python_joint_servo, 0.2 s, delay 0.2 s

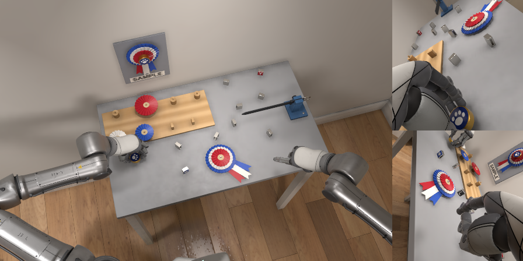R joints 29 87 -21 135 92 -52 -24, 527 -299 112, 32 -4 -95, 28 96 5, 0, tips 28 88 103, 31 121 130, 6 43 81, -11 39 77. L joints 64 88 -74 134 80 -37 9, 526 261 34, 0 0 -100, -58 82 0, 31, tips 14 -26 134, 25 -72 135, 7 -73 135, -11 -45 62. Torso joints 580. Base. Camera 55 -11 1328, 42 5 -91, 9 -100 -1
right.servo_j([0.504, 1.522, -0.359, 2.356, 1.613, -0.901, -0.422])
right.gripper.move(0.000)
right.move_thumb(0.028, 0.088, 0.103)
right.move_index(0.031, 0.121, 0.130)
right.move_middle(0.006, 0.043, 0.081)
right.move_ring(-0.011, 0.039, 0.077)
left.servo_j([1.112, 1.534, -1.296, 2.331, 1.396, -0.646, 0.161])
left.gripper.move(0.031)
left.move_thumb(0.014, -0.026, 0.134)
left.move_index(0.025, -0.072, 0.135)
left.move_middle(0.007, -0.073, 0.135)
left.move_ring(-0.011, -0.045, 0.062)
torso.move(0.580)
base.move(0.000, 0.000, 0.000)

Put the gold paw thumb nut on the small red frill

right.servo_j([0.520, 1.514, -0.365, 2.360, 1.613, -0.915, -0.412])
right.move_thumb(0.027, 0.086, 0.103)
right.move_index(0.031, 0.119, 0.132)
right.move_middle(0.006, 0.043, 0.074)
right.move_ring(-0.010, 0.040, 0.064)
left.servo_j([1.120, 1.537, -1.290, 2.335, 1.402, -0.654, 0.170])
left.gripper.move(0.016)
left.move_thumb(0.015, -0.033, 0.133)
left.move_index(0.026, -0.070, 0.135)
left.move_middle(0.007, -0.070, 0.134)
